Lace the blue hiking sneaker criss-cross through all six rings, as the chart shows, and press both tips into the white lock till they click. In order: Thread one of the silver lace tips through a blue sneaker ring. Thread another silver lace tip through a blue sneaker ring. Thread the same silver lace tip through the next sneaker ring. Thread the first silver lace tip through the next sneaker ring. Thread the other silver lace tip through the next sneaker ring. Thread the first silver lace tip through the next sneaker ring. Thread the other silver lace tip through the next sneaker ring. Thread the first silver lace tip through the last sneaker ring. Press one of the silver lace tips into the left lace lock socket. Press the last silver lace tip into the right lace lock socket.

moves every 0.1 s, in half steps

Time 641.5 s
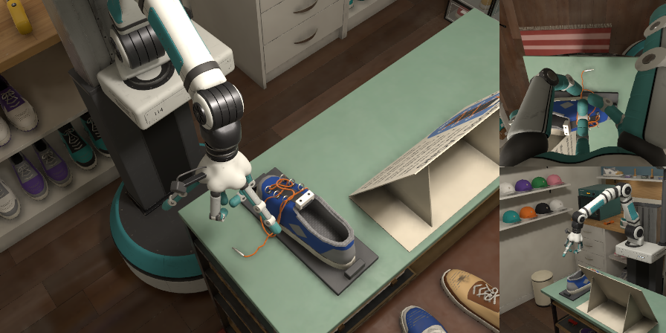C555 R473732389494597477528524593016t500484633i613463629m509513633r490513633l387463629e428641488

hold
hold
hold
hold
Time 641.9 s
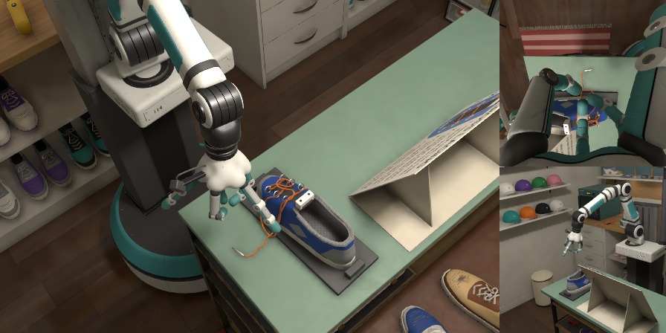C555 R473731389494597477528524593016t500484633i613463629m509513633r490513633l387463629e428640488

hold
R498498500
hold
hold
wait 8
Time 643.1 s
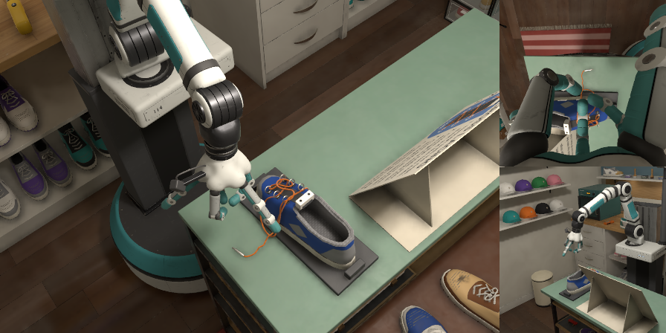C555 R473731389494597477528524593016t500484633i613463629m509513633r490513633l387463629e428640487

hold
hold
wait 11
R500498502t500501500
R509498512498496502500t500501499m499499499r501499499l501500500
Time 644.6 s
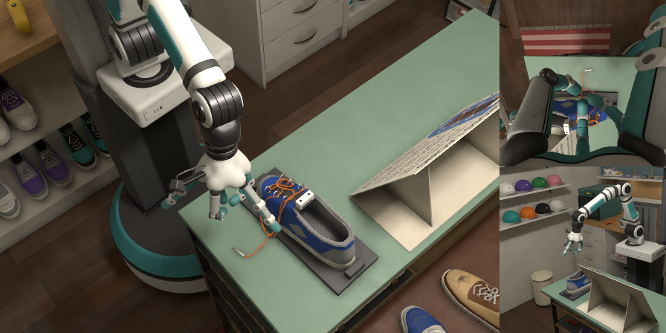C555 R473731389494597477528524593016t500484633i613463629m509513633r490513633l387463629e428640488

R523498523496492504500t500503498i496501503m498497498r502497498l504501503
R546496542494484508500t500501499i499500500m500499499r501499499l499500500
R567496559493476512500t500502499i498500502m499499499r501498499l501500501
R576496566491472514500t500499501i503499498m500500501r500500501l498499499
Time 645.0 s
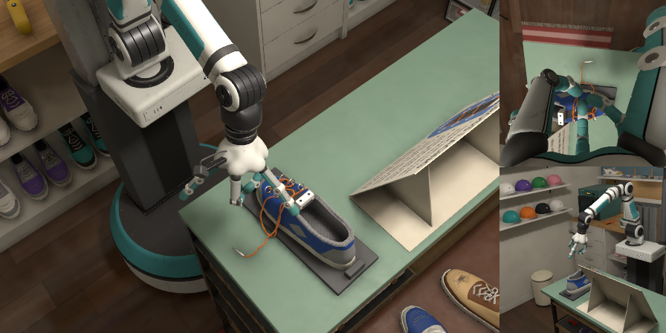C555 R483731397491596472515529595012t500486631i611464630m508511631r492512632l388464630e430639491

R576500566491472514500
R573506564489470519500t500499501l499500499
R571514560487466523500
R561528551485462529500
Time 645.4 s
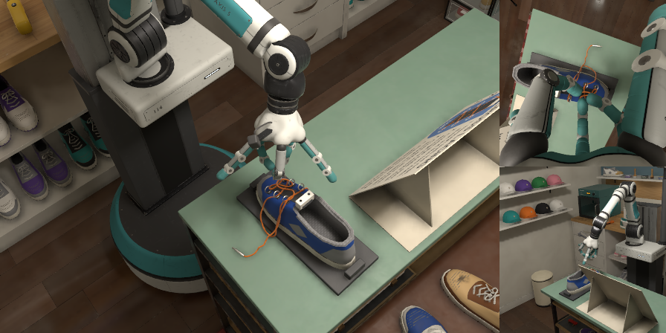C555 R500732411485591461487538592013t500486632i612463630m508512632r491512633l388463629e435640495

R548540540484460535500
R542548534484460539500
R540550532484462541500
R538552532484462545500
